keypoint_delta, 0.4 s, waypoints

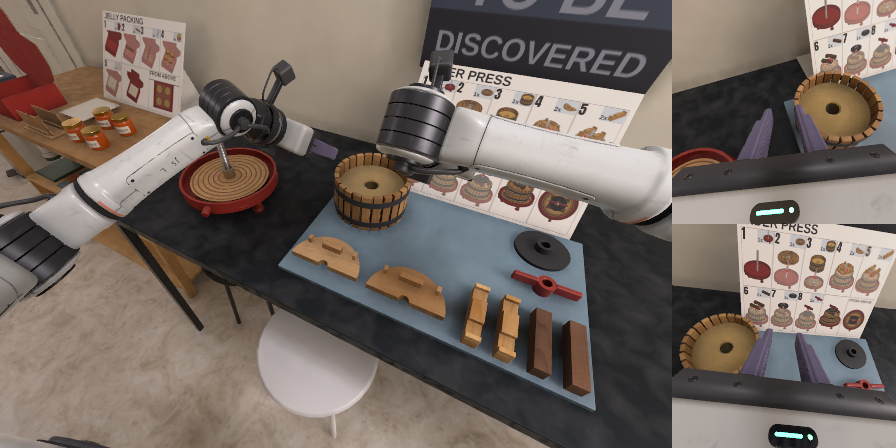R 182 298 439, 41 61 67, 85 0 -52, 38. L -28 347 563, 48 63 61, 79 0 -61, 38. Base. Head 12 46. Camera 494, 0 72 70, 100 0 0

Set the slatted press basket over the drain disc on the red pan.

R447554537513501497509501490 L535505508505497497507497499 B500500500 E499500
